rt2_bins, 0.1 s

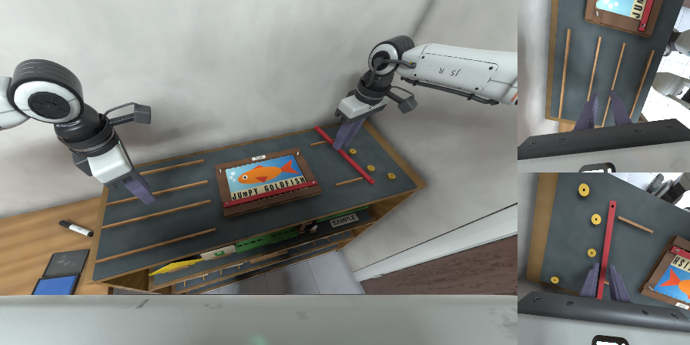R 570 -258 49, 4 3 -100, -49 87 0, 23. L 372 267 87, 0 0 -100, -80 -61 0, 30. Base. Head 0 54. Camera 143 0 487, 58 0 -81, 0 -100 0

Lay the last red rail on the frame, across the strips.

0 129 128 125 128 128 128 209 128 128 128 128 128 128 196 128 128 128 128 128
